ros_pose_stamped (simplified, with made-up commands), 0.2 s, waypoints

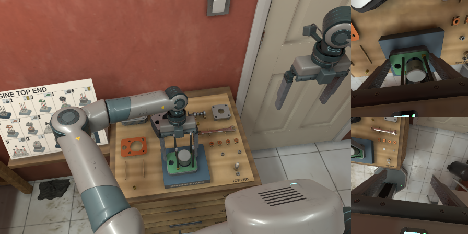R 454 -259 384, 0 0 -100, 0 -100 0, 128. L 488 110 84, -32 0 -95, 0 -100 0, 111. Base. Camera -5 151 1017, 59 -4 -81, -12 -99 -4
right_pose: {position: {x: 0.4539, y: -0.2594, z: 0.3836}, orientation: {x: -1.000, y: 0.000, z: 0.001, w: 0.001}}
right_gripper: {position: 0.1280}
left_pose: {position: {x: 0.4878, y: 0.1099, z: 0.0835}, orientation: {x: -0.987, y: -0.002, z: 0.162, w: 0.000}}
left_gripper: {position: 0.1109}
base: {forward: 0.0000, left: 0.0000, turn_left: 0.000}

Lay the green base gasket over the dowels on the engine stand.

right_pose: {position: {x: 0.4542, y: -0.2600, z: 0.3834}, orientation: {x: -1.000, y: 0.000, z: 0.001, w: 0.000}}
left_pose: {position: {x: 0.4876, y: 0.1099, z: 0.0822}, orientation: {x: -0.987, y: 0.006, z: 0.161, w: 0.001}}
left_gripper: {position: 0.1050}
base: {forward: 0.0005, left: 0.0003, turn_left: 0.000}
